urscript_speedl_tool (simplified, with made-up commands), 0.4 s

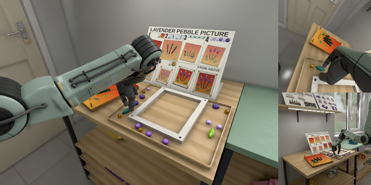R -64 368 513, 3 100 -3, -52 5 86, 12, tips 20 34 148, 20 78 150, 8 53 90, -13 49 80. Base. Camera 416, -3 52 85, 100 6 0

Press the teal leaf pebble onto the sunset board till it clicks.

speedl(in_tool([-0.019, 0.019, -0.009, -0.12, 0.02, -0.28]), a=5)
rq_move(228)
set_thumb([0.000, 0.000, 0.000])
set_index([0.000, 0.000, 0.000])
set_middle([0.000, 0.000, 0.000])
set_ring([0.000, 0.000, 0.000])
set_base([0.000, 0.000, 0.000])
